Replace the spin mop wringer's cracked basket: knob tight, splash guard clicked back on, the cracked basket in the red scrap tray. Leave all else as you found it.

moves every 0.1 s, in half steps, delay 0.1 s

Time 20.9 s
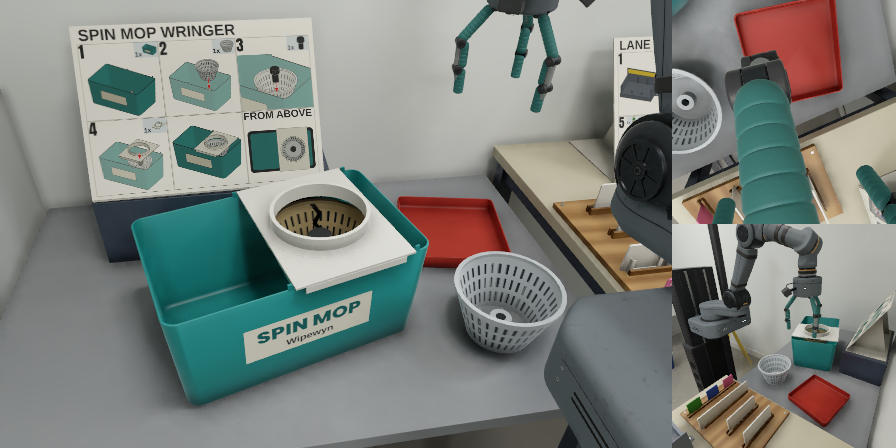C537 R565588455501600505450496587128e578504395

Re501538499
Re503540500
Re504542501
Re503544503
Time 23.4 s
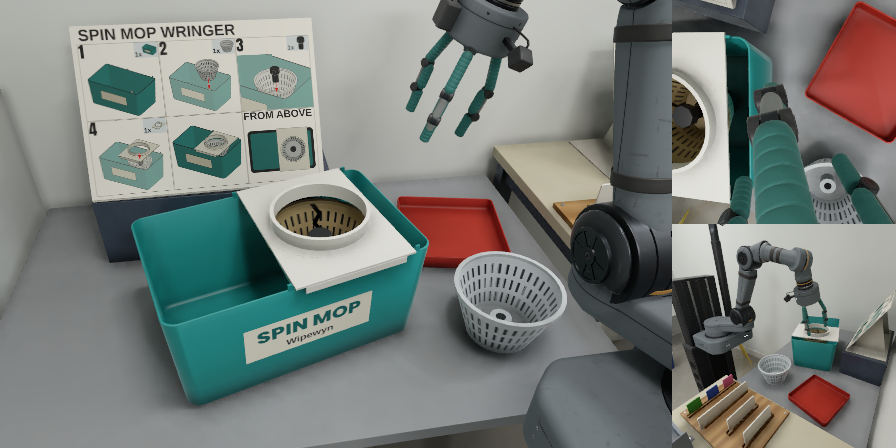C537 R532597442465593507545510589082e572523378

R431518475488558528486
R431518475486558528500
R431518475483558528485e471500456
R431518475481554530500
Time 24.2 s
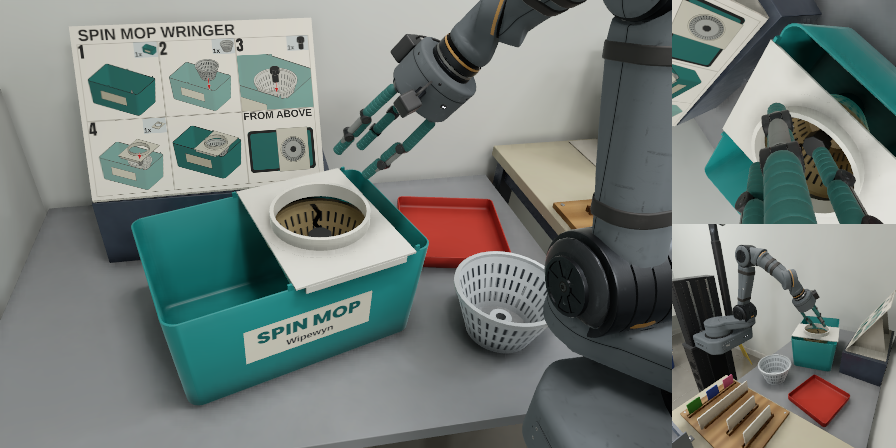C537 R506604432442578523581552528051e564522364

hold
R500500500500500500500
hold
hold
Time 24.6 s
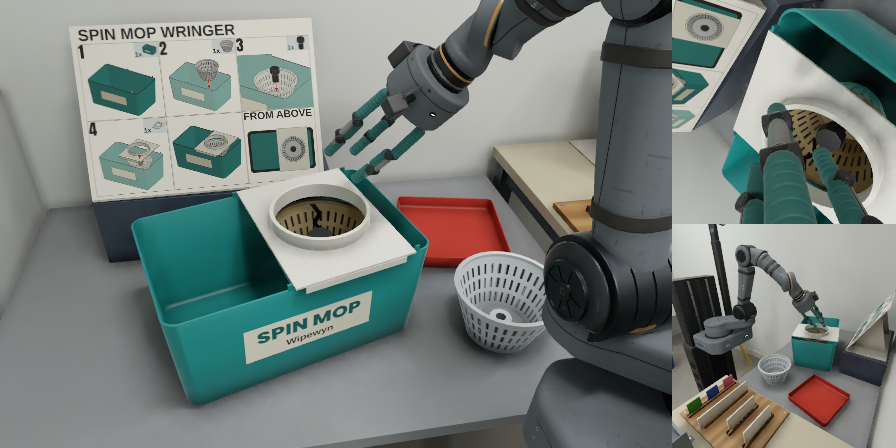C537 R503605431441577524580556521051e563522363

R487520504
R476540507
R473550507
R477548505
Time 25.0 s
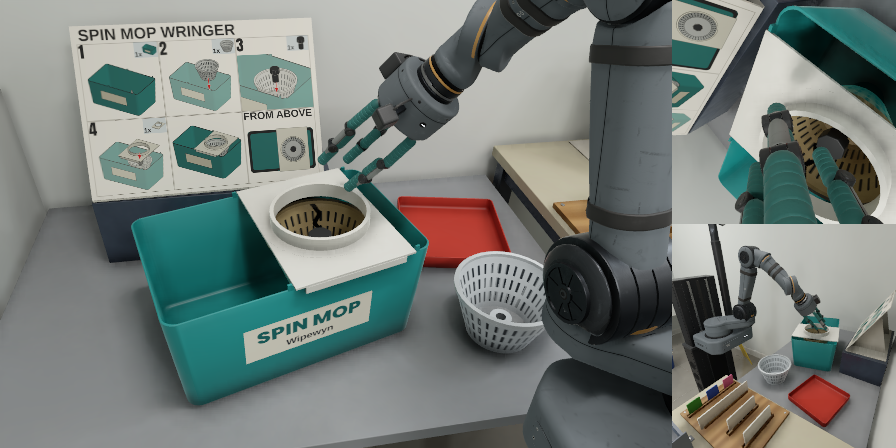C537 R500611432441577523580556521051e561523366

R486542503
R496536501
R500530500
R500526500500500500483
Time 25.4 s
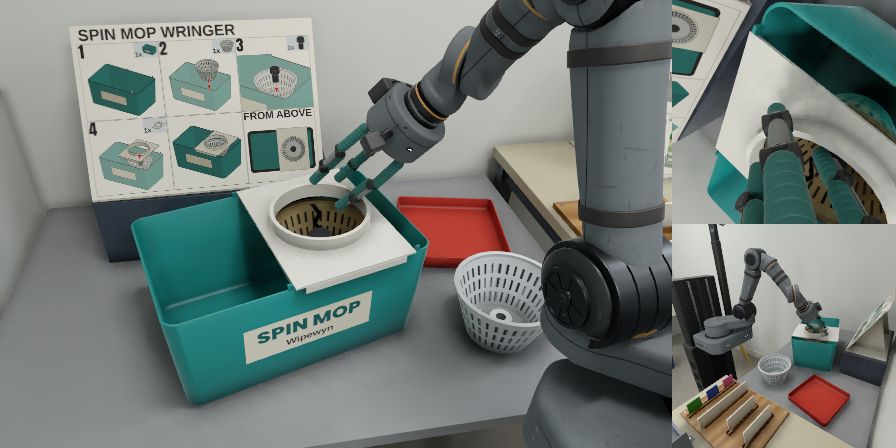C537 R498620432441577524580556521051e557526372

R501516504
R503506509500500500468
R504504510
R504504507500500500468
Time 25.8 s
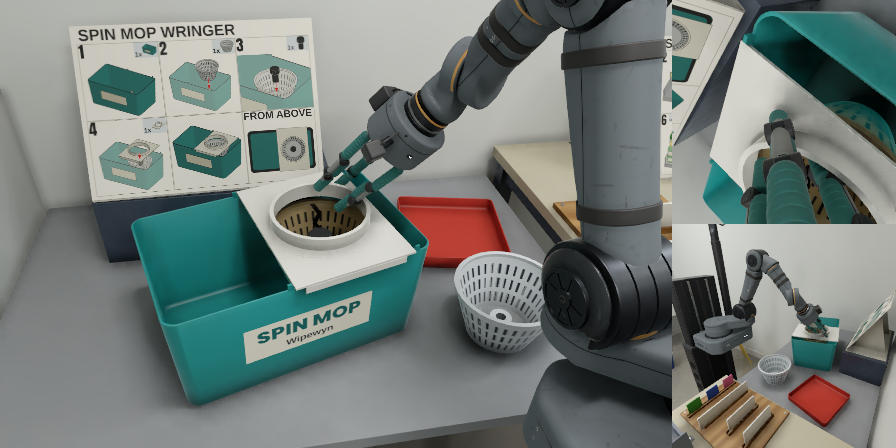C537 R498622434440577524580556521035e557527374

R501502504
R501502504
hold
hold
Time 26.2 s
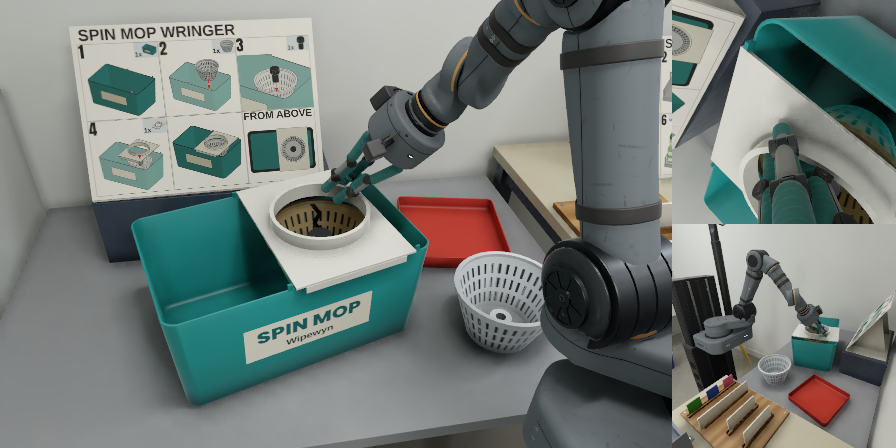C537 R498623435440577524580556521015e557527375

hold
hold
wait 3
R503456503
R503420503
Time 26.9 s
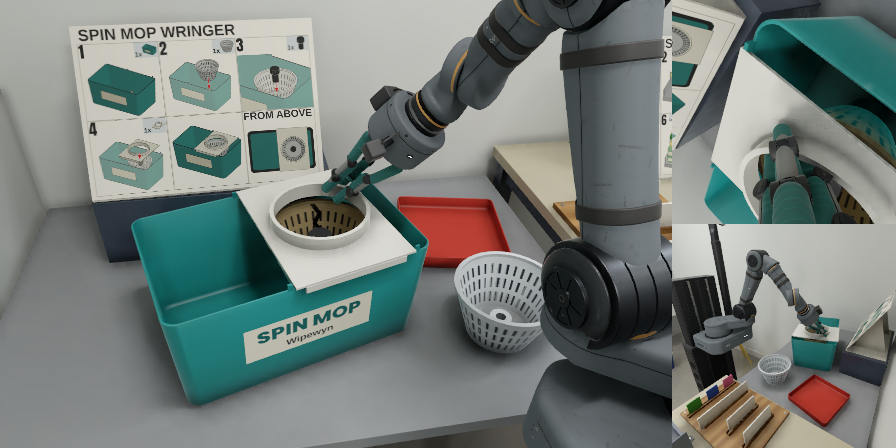C537 R498623435441576525580556521014e557527375

R503436503
R499476501
R496496501
hold
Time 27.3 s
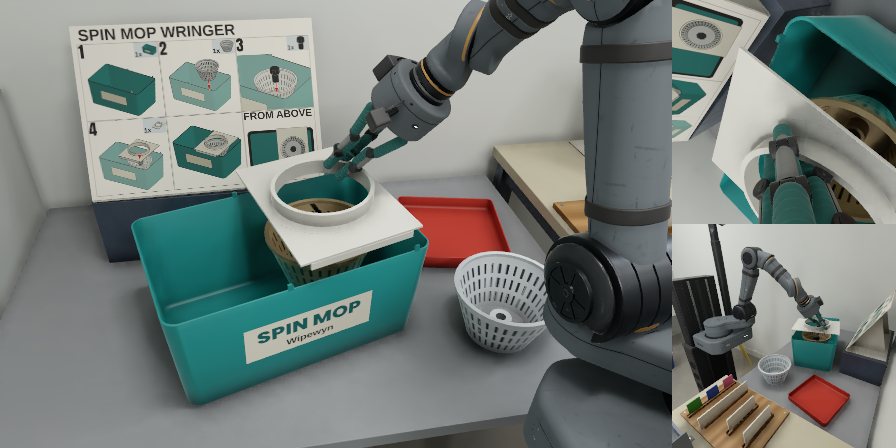C537 R499611435441577524581555521014e560524370

hold
hold
R477500489499502501500
R452500477
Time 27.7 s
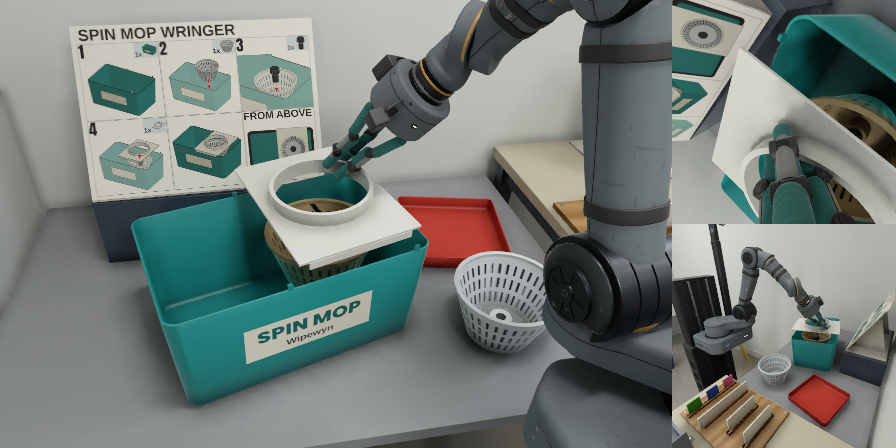C537 R499611435441577524580556521014e560524370

R430500465499502501500
R417500458
R413502454499502501500
R413502454
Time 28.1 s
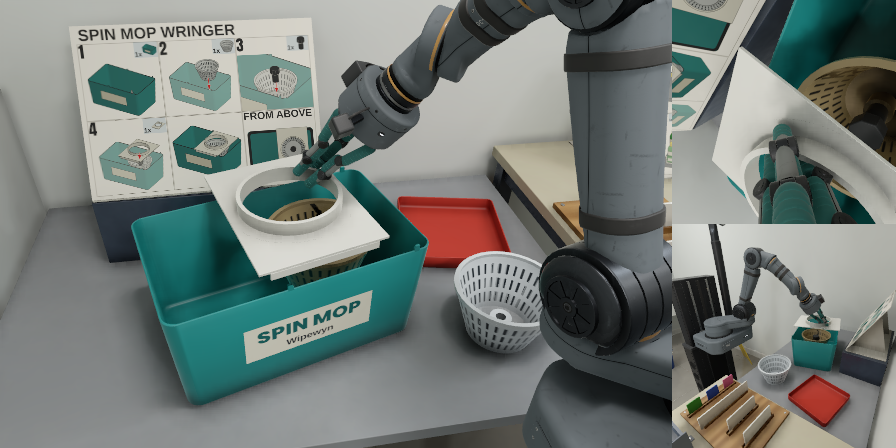C537 R485612428440577524580556519014e553525366

R411502453
R411502453
R416502454
R421506457
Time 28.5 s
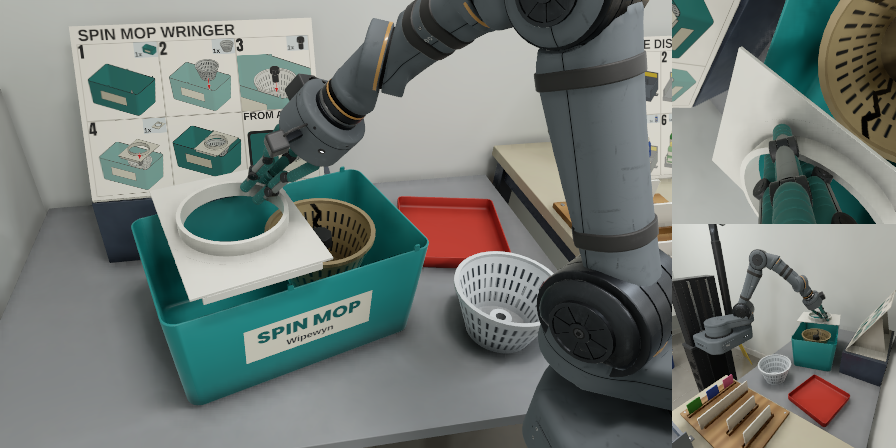C537 R466613417441577524580556518014e544527361

R441514468
R463522480
R486514491
hold
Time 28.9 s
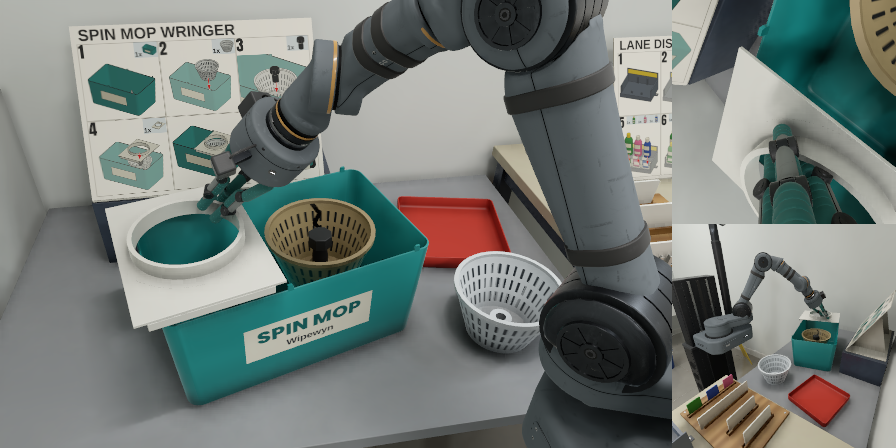C537 R453616410440576525580557519014e536530359

hold
R501500501
hold
hold
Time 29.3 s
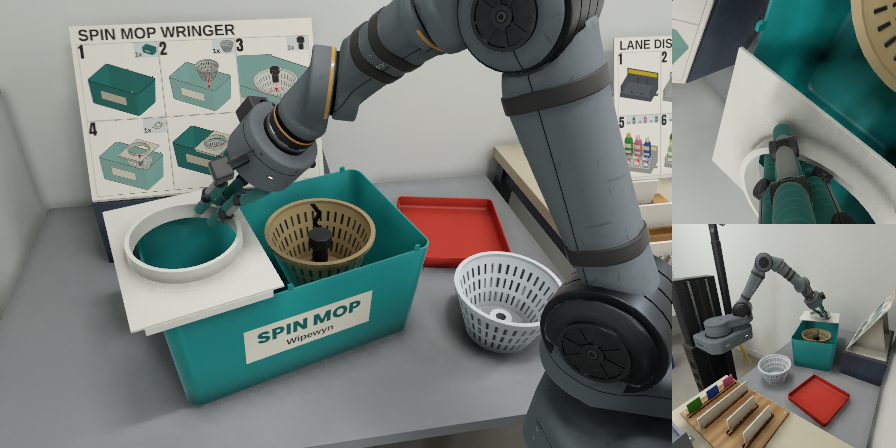C537 R452617410440576524580557519014e535530359

R497504503
R496510504500500503500
R496514504501500504500
R499512501503500503500
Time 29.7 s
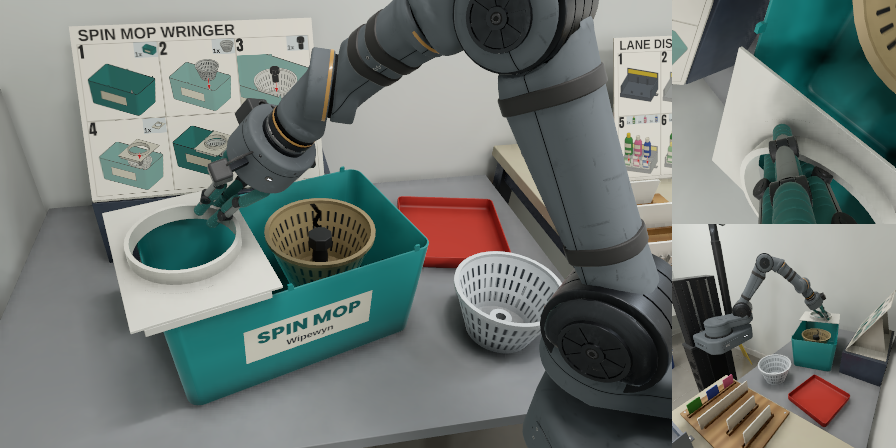C537 R452618410440576524580557519014e535531360

R500506500
R500502503
R500502506500500500500
R499502504
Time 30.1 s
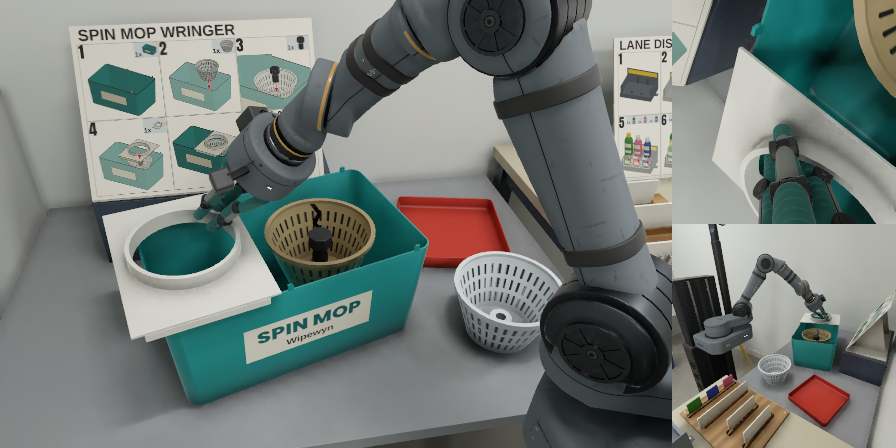C537 R451620411439575526579558520014e534531360

R499506501497500500500
R500510500
R500512500496500499500
R501510499496500499500
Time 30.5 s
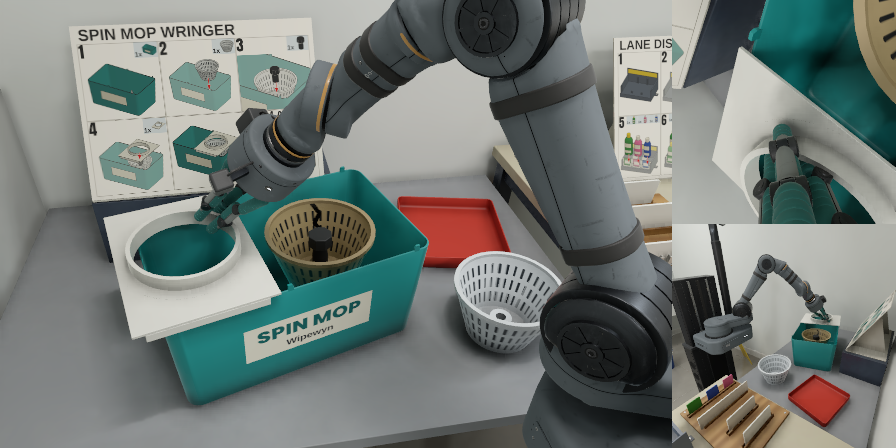C537 R451622411439575525579558519014e533532362

R500504500
hold
hold
R500500500
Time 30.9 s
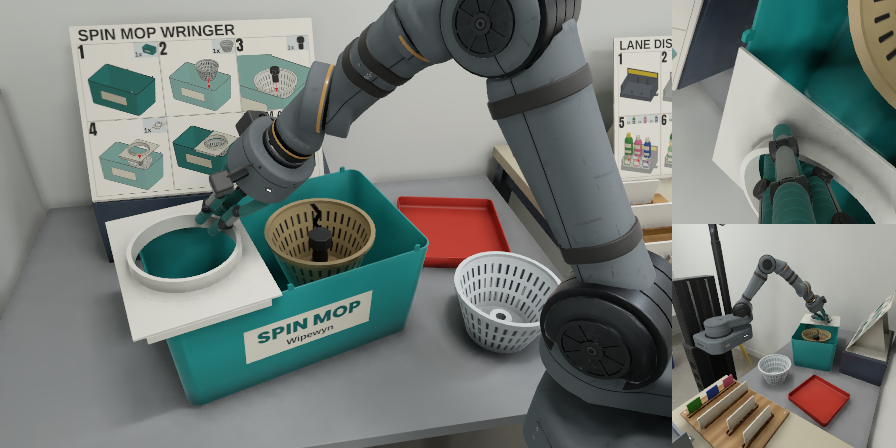C537 R452622411440576524580557519014e533533362

hold
hold
hold
R500500500
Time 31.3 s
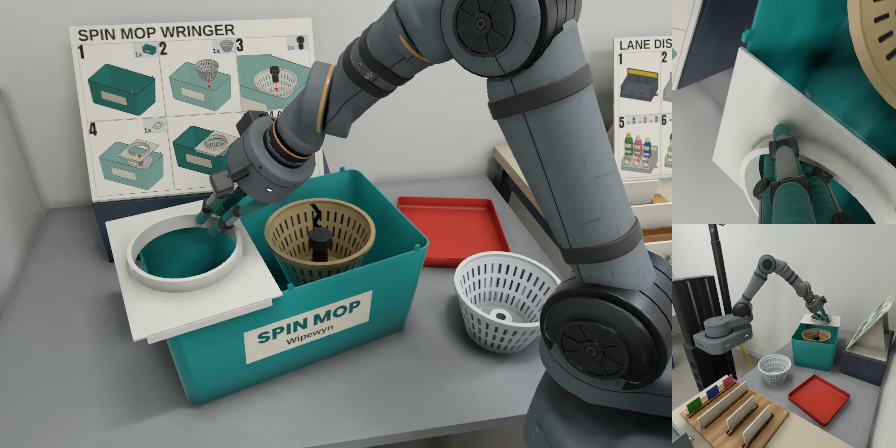C537 R452622411440576524580557518014e533533362

hold
hold
hold
R500500500500500500518
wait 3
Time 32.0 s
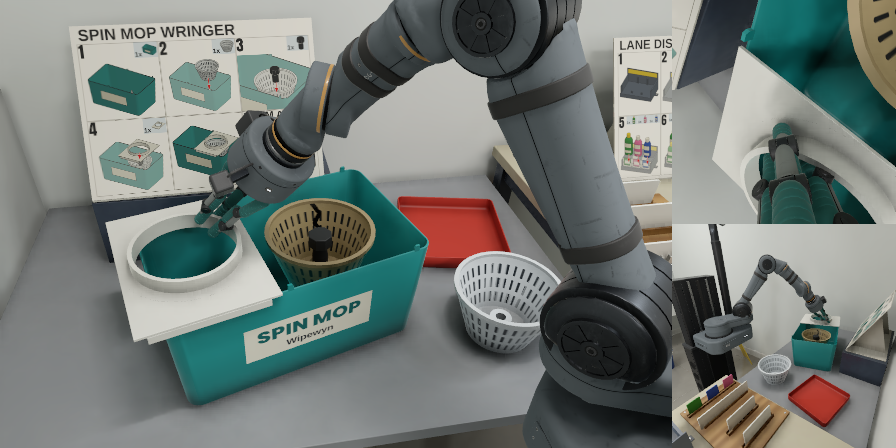C537 R452622411440576524580557519019e533532362

hold
hold
hold
hold
R496496496500500500511
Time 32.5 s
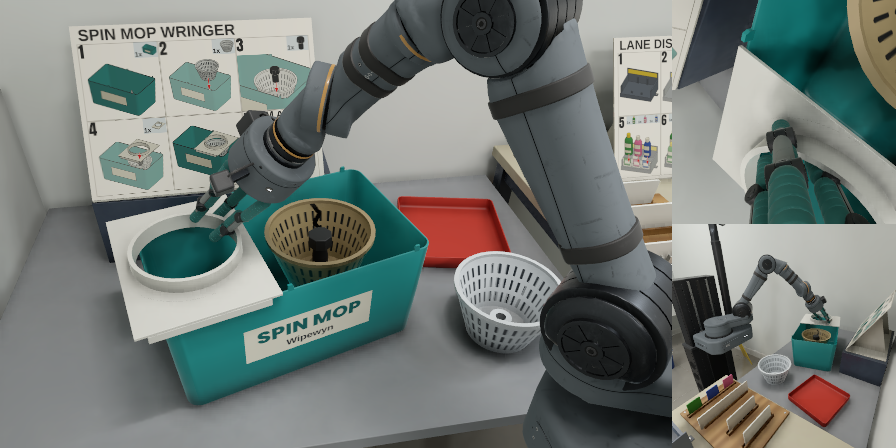C537 R452622411440576524580557518031e533532362

R493490490500500500519
R492470489
R499452493494504500500
R516452502482522498500
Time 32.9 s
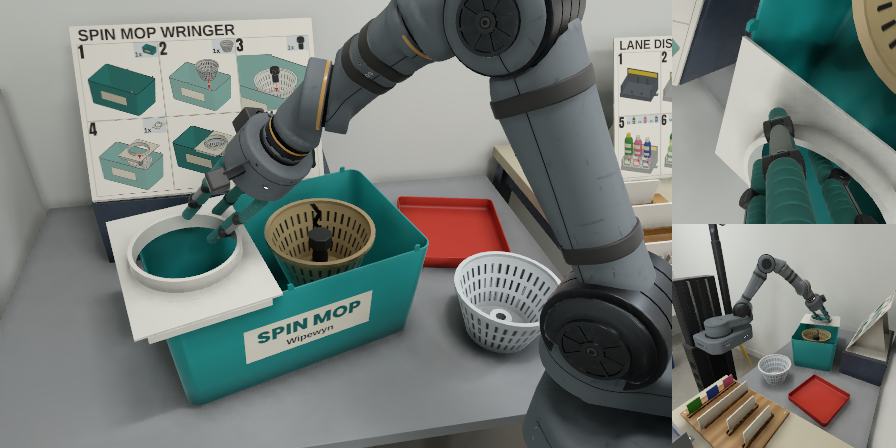C537 R450619410440576524580557519047e533531360

R534462509467542498500
R544482510460556497500
R551498512458562494500
R552506510458566494500
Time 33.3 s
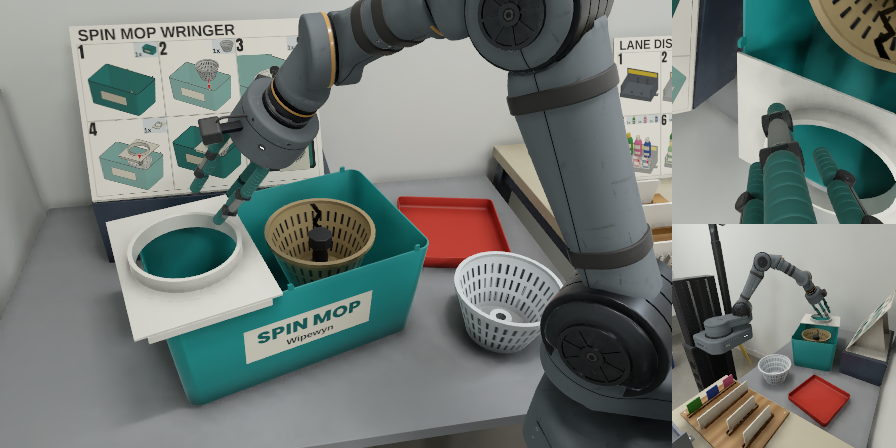C537 R457611411447582523581556484051e536530358

R554508509459568495503
R552508505460566494500
R552506505463568494506
R552506508466570491500
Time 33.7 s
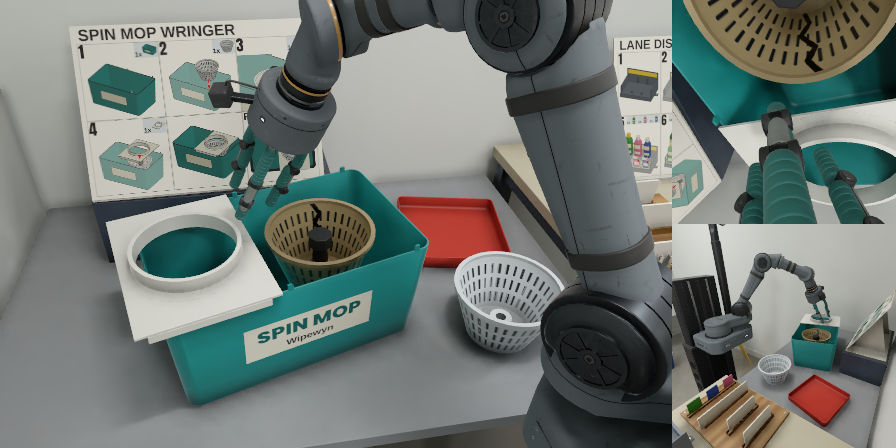C537 R468612413462591518562540433054e537531359

R551506506469570491505
R549508507470570490500
R549510507472570488503
R548518509476572487500
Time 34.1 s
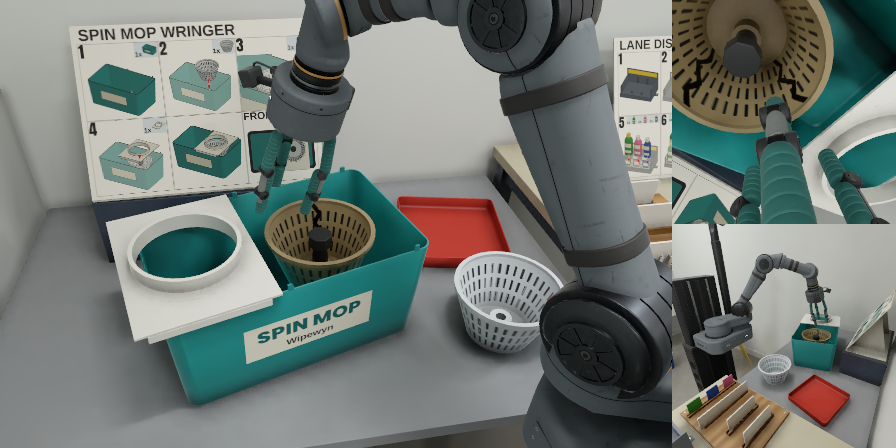C537 R479613415476596512519517403062e536532363

R541528507480572486500
R534540509482572484500
R528548512485568484500
R523544509489556486500
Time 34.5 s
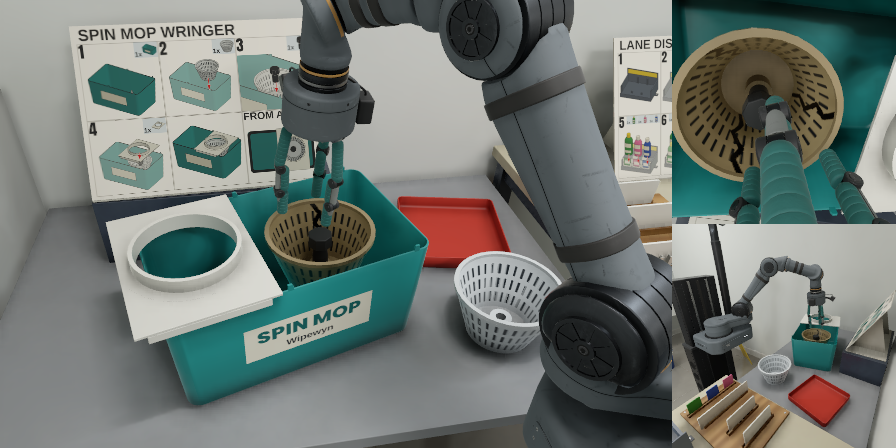C537 R488619417491599505466502406064e533537370

R516530504493540490500
R508514500497522494500
R503504500
hold
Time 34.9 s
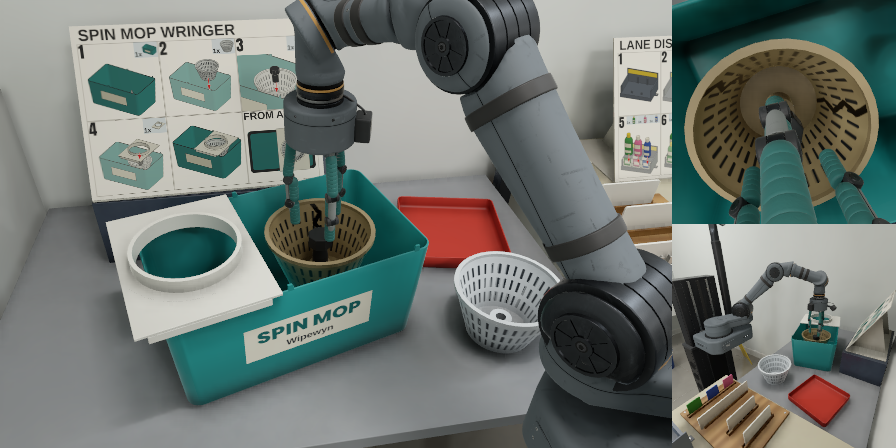C537 R492626418500600500438500421064e530542375

hold
R499520499500498500495
R499540499500500500491
R499544499
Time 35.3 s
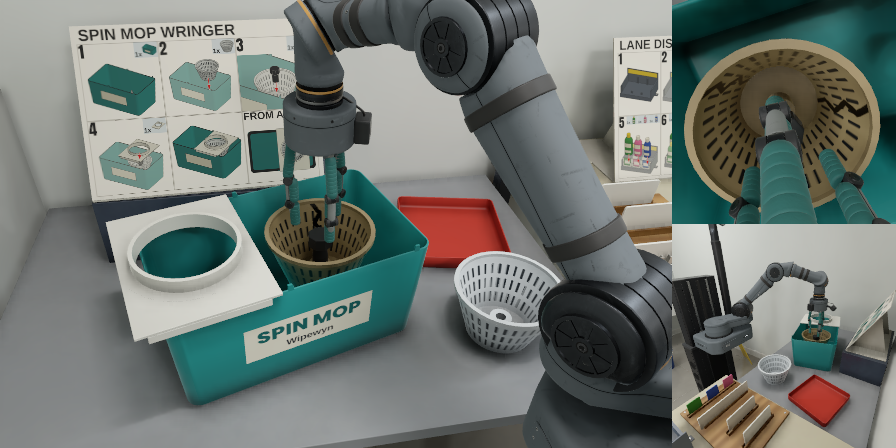C537 R492628418500600500439500421063e529542375

R500538500500500500494
R500534500
R500530500
R500518500
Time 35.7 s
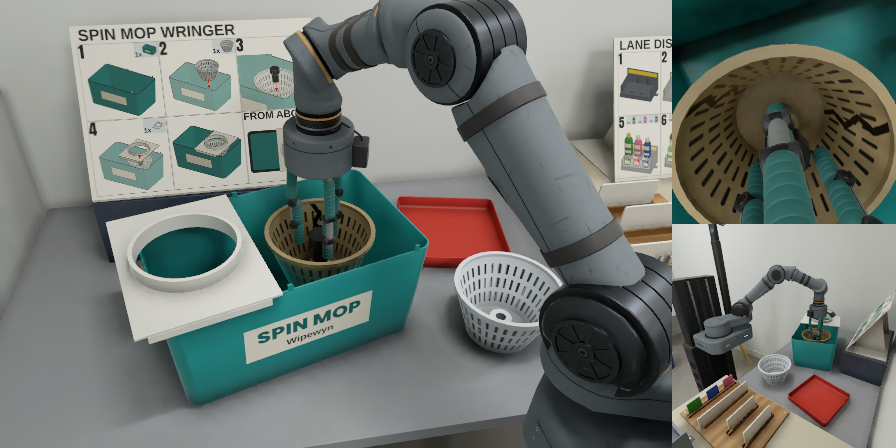C537 R492636418501600500438500421052e528545376

hold
hold
R500498500500500500478
hold
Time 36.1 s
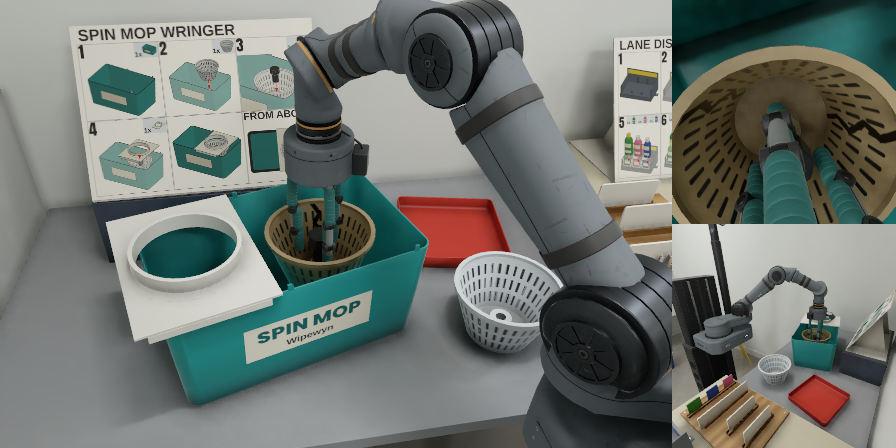C537 R492639418500600500438500421052e527546376

hold
hold
hold
hold
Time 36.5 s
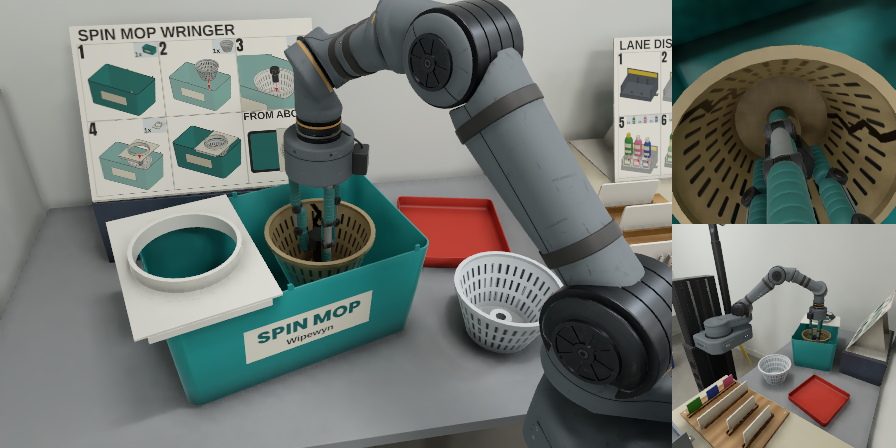C537 R492639418501600500438500421038e527546376

hold
hold
R500500500499450501500e503500500
R500500500499402501500
R500500500499384501500
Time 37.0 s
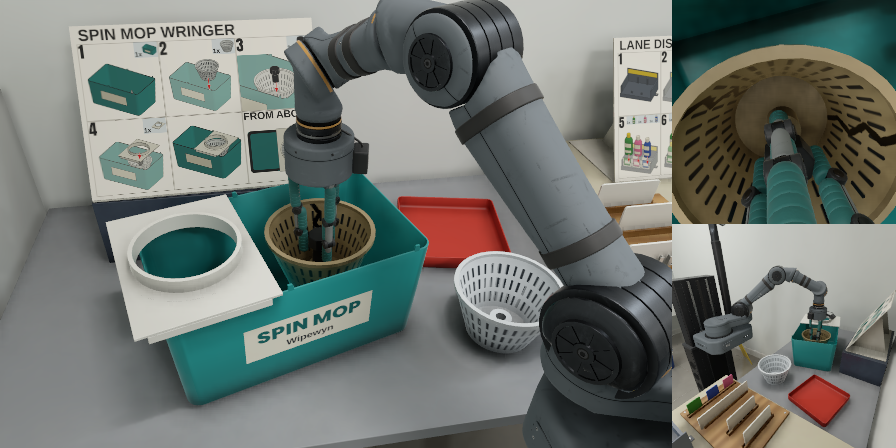C537 R492639418500600500450500413038e528546376

R500500500499382501500
R500500500499382501500
R499500499499382501500
R499500499499382501500
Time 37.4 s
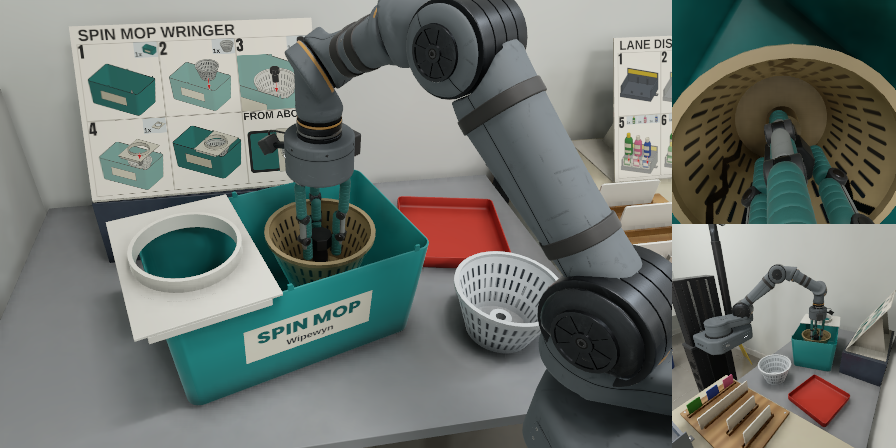C537 R492639418500600501535500407038e528544377

R499500499497382500500
R499500499497384500500
R499500499497384500500
R499500499497382500500
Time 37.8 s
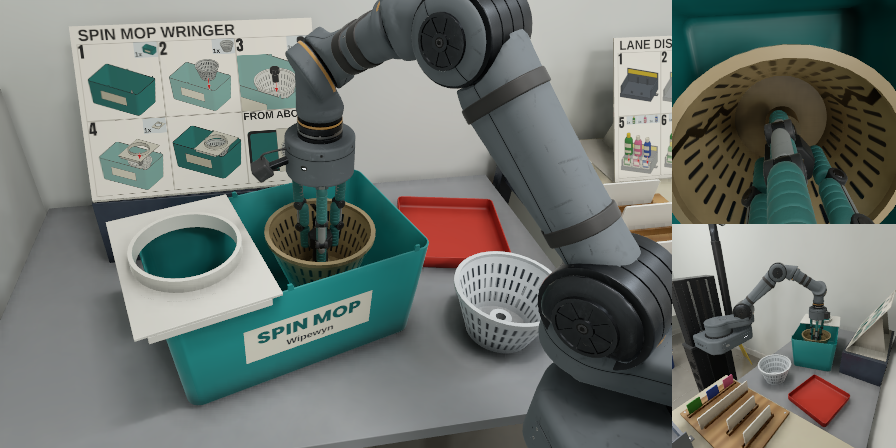C537 R492639418500600501595501468038e530542379

R500500500497384500500e503500506
R500500500499384499500
R499500499499384499500
R500500500499384499500
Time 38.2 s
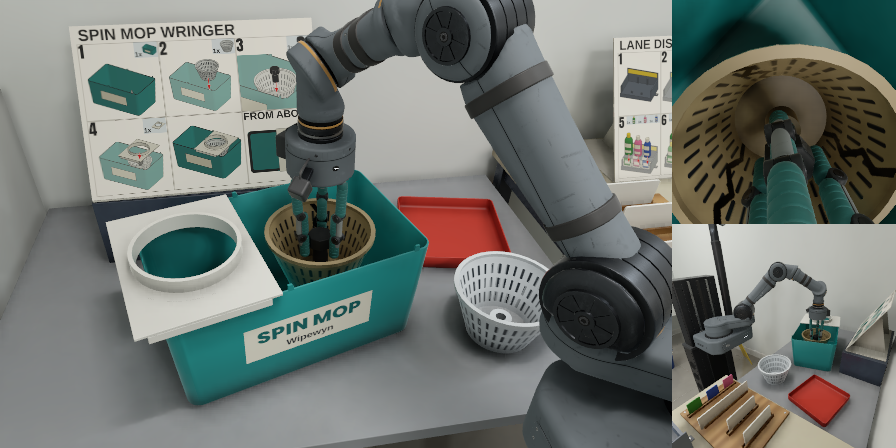C537 R492639418499600501584500554038e531541380

R500500500499384499500
R500500500499384499500
R500500500499382499500
R500500500499382499500
